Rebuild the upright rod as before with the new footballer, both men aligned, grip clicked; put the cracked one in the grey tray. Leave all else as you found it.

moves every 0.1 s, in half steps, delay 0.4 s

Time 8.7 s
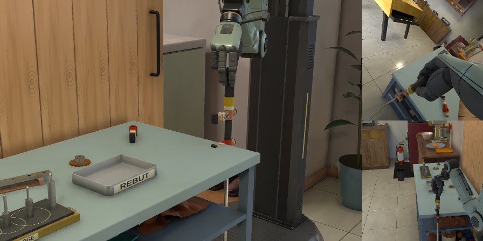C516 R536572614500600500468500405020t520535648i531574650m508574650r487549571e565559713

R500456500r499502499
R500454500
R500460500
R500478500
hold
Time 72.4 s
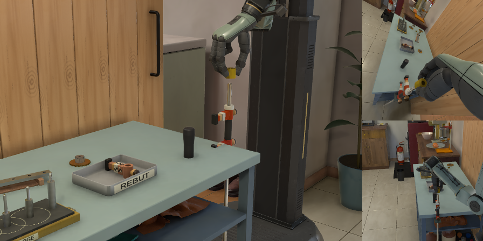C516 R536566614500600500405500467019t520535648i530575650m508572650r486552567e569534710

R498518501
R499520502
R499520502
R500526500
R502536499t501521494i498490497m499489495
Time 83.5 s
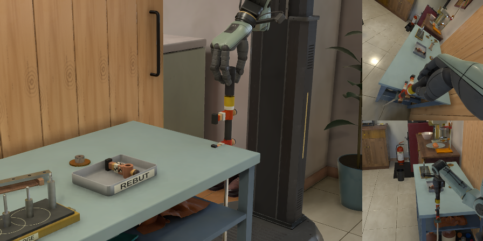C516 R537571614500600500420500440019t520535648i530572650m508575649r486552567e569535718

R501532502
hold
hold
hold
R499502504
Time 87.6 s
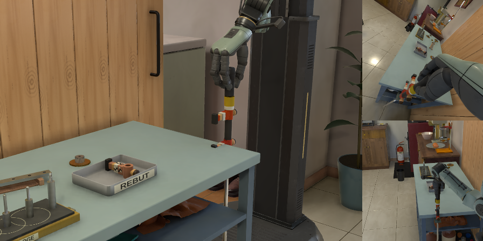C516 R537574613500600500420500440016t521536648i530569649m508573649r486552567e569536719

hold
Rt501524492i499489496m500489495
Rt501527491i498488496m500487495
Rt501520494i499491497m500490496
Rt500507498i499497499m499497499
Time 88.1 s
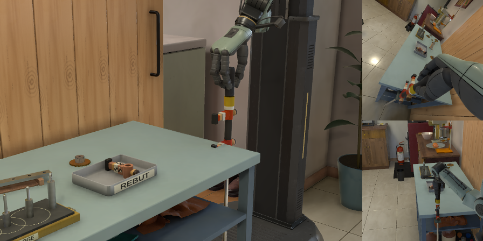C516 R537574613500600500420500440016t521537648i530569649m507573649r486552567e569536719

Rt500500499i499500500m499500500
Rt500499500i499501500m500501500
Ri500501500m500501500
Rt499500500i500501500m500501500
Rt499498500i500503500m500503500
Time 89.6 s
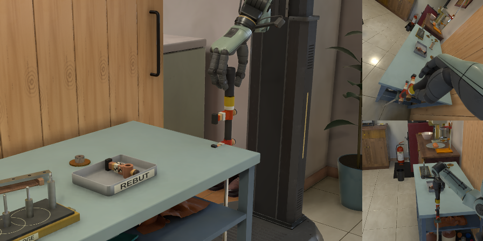C516 R536574613500600500420500440038t520527648i530584650m508584650r486548578e569535719

R500442500
R499460498
R499478498
hold
hold
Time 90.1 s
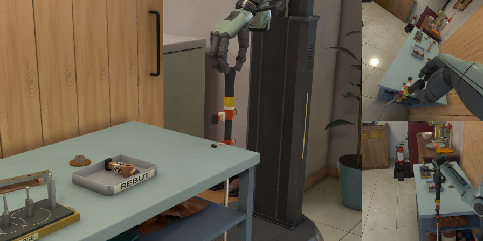C516 R537561614500600500420500440037t520528648i531584650m508584650r486548580e569535716

hold
Rt500503500i500497500m500497500
Rt500504500i500495500m500495500
hold
Rt499503500i500495500m500495500
Rt499503500i500495500m500495500
Rt500503500i500495500m500495500
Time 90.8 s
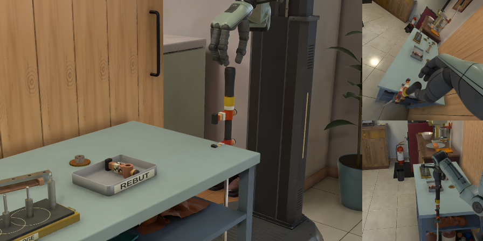C516 R537557614500600500420500440036t520529648i531584650m508584650r486548580e568535714

Rt500504500i500495500m500495500
Rt500504500i500495500m500495500
Rt500504500i500495500m500495500
Rt500504500i500495500m500495500
Rt500504500
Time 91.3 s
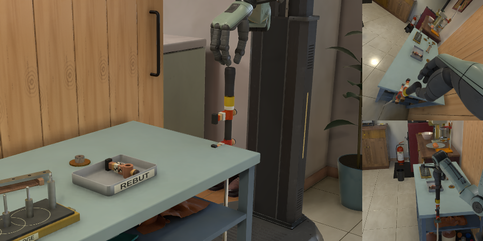C516 R537557614500600500420500440022t519534648i531575650m508575650r486548580e568535714

Rt500504500
Rt500504500
Rt500502500
Rt500503499i499497499m500498499r500500499
Rt500501500i499500500m500499500r501500500
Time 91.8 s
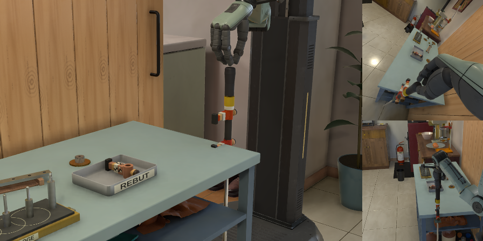C516 R537557614500600500420500440009t520540648i531568650m508568650r486548580e568535714

Rt500501500i500499500r501500500
Rt500505498i500498499m500498499r500500498
Rt501510497i499495498m500496498r499500496
Rt500500501i500501501m500501501r499500501
Rm500503501
R500504500r500500503
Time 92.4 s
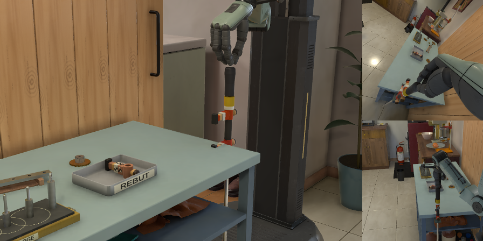C516 R537557614500600500420500440003t520544648i531566650m508566650r487548579e568535714

R500508500
R500512500
R500514500
R500516500
R501520502
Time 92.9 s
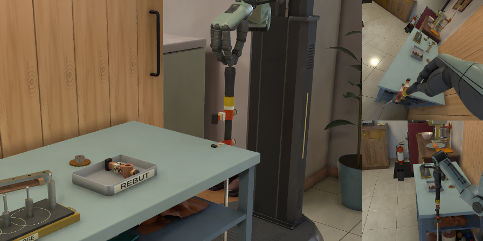C516 R537557614500600500420500440002t520545649i531567650m508567649r486548580e568535714

R501524502i500501500
R501530502i500502500m500501502
R501532502m500502503
hold
Rm500504504
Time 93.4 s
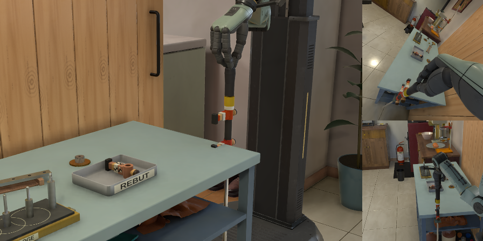C516 R536559614499600499420499440002t520545649i531566650m508566648r486548580e568535715

Rt500502499
Ri500499500
R501520504t500498499i500503500m501509505
R501506504t500494499i500507500m501515505
R501498502t500489500i500510500m501520505
R501496502t500487500i500511500m500523504
R498496501t500489501i500511500m500521501
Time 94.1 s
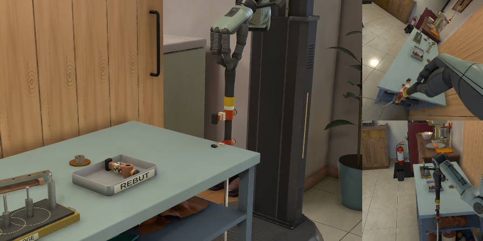C516 R536560614499600499420499440004t519543649i531568650m508565648r486548580e568535715

Rt500492500i500509500m500505498
Rm500498498
Rm500495498
hold
hold
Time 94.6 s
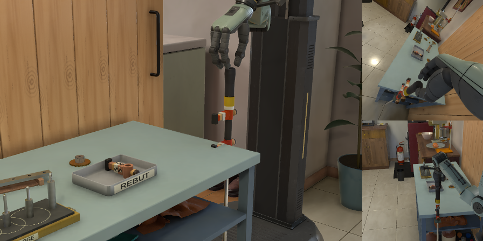C516 R537559614500600500420500440035t519530648i530581650m508589652r486548580e568535715

Rm500499500
hold
R500508500
R500522500
R500530500
R500532500
R500524500
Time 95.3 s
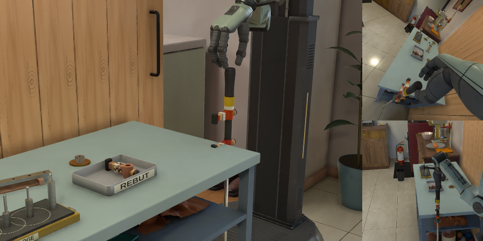C516 R536558614500600500420500440041t519526648i531586650m508586650r486548580e568535714

hold
hold
hold
Rt500502500i500496500m500497500
Rt500504500i500495500m500495500
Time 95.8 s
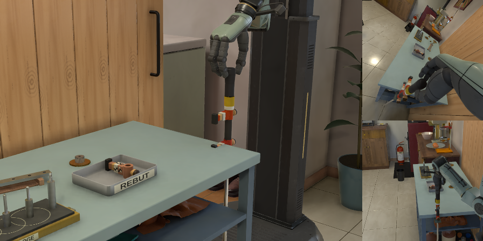C516 R536565614500600500420500440041t519526648i531586650m508586650r486548580e569535717

Ri500495500
Rt500503500i500495500m500495500
Rt500503500i500495500m500495500
Ri500495500m500495500
Rt500503501i500499500m499500500
Rt500499501i500498500m500499500
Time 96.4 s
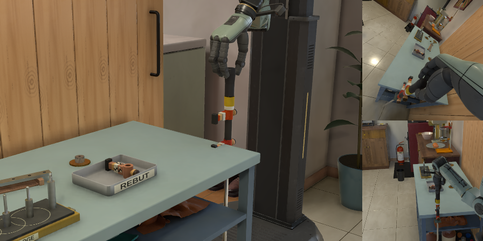C516 R536565614500600500420500440032t519530648i531581650m508581650r486548580e569535717

Rt501509498i499494498m500495498r500500498
Rt502520494i499488496m500489496r500500496
Rt502524492i498486495m499488495
Rt502524492i498486496m499487495r500500496
Ri498486496r500500497
Rt502524492r500500497
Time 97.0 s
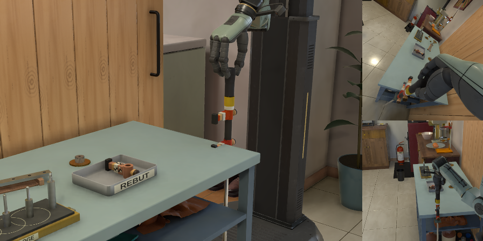C516 R536565614500600500420500440025t520533649i531577650m508578650r486548579e569535717

Rt503525492m500487495r500501497
Ri497485495r500501497
Rt503526491r500501497
Rt503527491m499486495r500501497
R500496500r500501497
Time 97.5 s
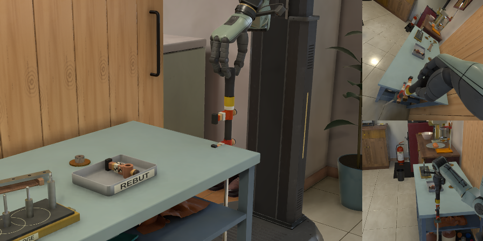C516 R536566614500600500420500440023t519534648i531576650m508576649r486548573e569535717

hold
Rr500502499
R501496502
hold
hold
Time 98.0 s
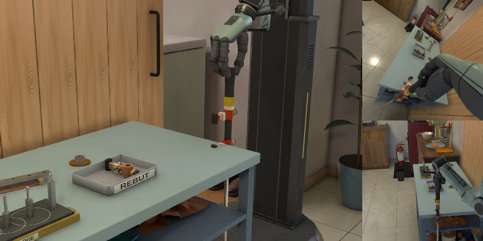C516 R536565614500600500420500439023t519534648i531576650m507576650r486550568e569535717

Rt501514496i499492498m500493497
Rt500501500i500500501m500499500
Rt500499500i500501500m500501500
hold
Rt500500499i500500499m500501499
Rt500499500i500501500
Rt500495500i499505500m500505500r500499501
Rt500492500i499510499m500509500r500498505
Rt500490500i500511499m501511500r500499506
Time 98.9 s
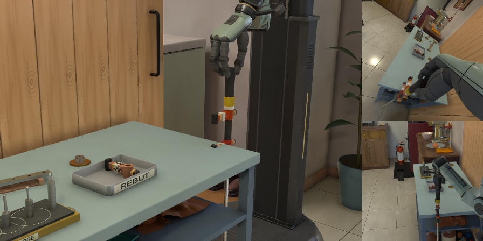C516 R536565614500600500420500440027t519532648i531578650m507578650r486552568e569535717

Rt500490500i500511500m501511500r500499506
Rt500492500i500509500m501509500r500499506
Rr500498505
Ri500502500r500499504
Rr500499502
R500494500
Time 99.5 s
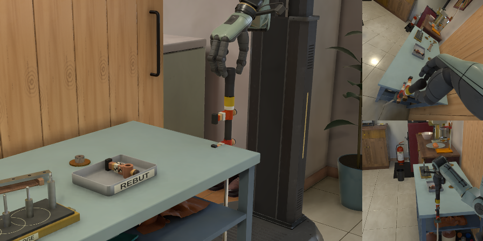C516 R536565614500600500420500440050t519521648i531590650m508590650r486550574e569535717

R500484500
R500468500
R500450500
R512444497
R535446493
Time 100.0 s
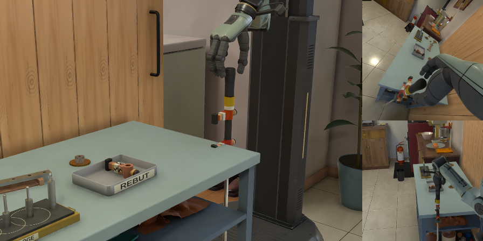C516 R536564614500600500420500440060t519516648i531595650m508596650r486548579e569535717

R561462490
R579482487
R577498488
R560500491
R534500495
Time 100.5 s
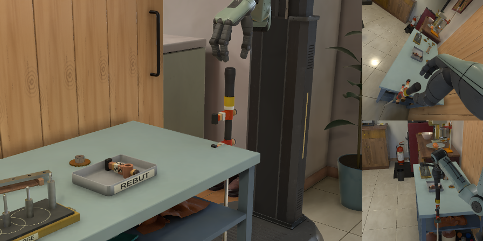C516 R540552614500600500420500440060t519516648i531595650m508596650r486548579e568535712

R512500499
hold
hold
hold
hold
